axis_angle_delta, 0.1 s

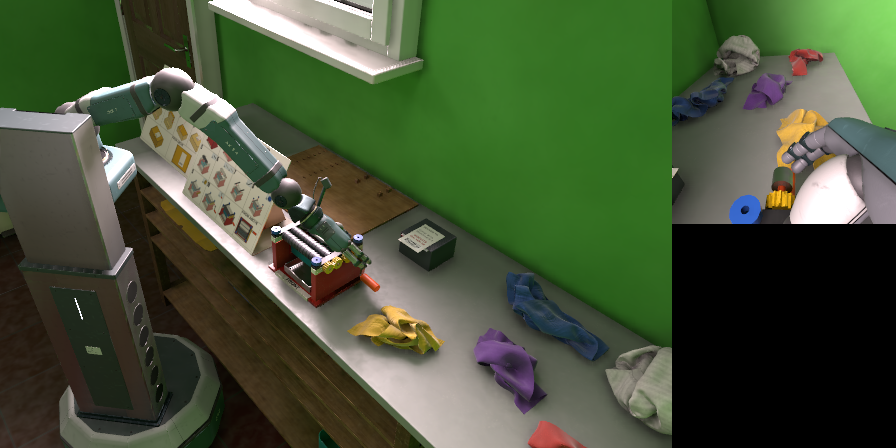R -48 -755 990, 45 -52 -73, -83 -54 -12, 88, tips 15 -5 124, 21 99 125, 4 98 125. Base. Camera -1163 -818 1890, 80 8 -59, 12 -99 2

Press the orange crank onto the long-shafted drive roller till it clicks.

position: 0.4 -0.3 -0.4; rotation: 0.16 0.10 0.98 0.4; gripper: 8.8; thumb: 0.0 0.0 0.0; index: 0.0 -0.1 0.0; middle: 0.0 0.0 0.0
base: 0.0 0.0 0.0
